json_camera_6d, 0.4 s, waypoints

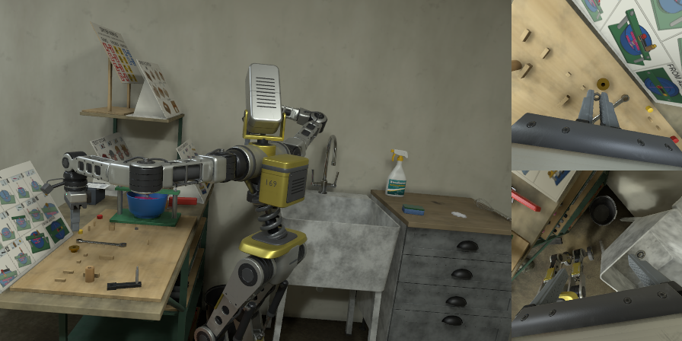R -7 -107 1934, -9 98 20, 56 -12 82, 110. L -573 176 1266, -9 98 19, -55 -21 81, 12. Base. Camera 580, 9 -98 -20
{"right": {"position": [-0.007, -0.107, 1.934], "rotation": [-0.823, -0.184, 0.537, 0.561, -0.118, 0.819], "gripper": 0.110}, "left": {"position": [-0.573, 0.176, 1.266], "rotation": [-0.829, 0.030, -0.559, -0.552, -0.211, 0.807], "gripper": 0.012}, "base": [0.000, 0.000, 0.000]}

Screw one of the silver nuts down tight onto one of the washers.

{"right": {"position": [-0.007, -0.107, 1.934], "rotation": [-0.823, -0.184, 0.537, 0.561, -0.118, 0.819], "gripper": 0.110}, "left": {"position": [-0.480, 0.115, 1.392], "rotation": [-0.830, 0.039, -0.557, -0.552, -0.210, 0.807], "gripper": 0.000}, "base": [0.000, 0.000, 0.000]}
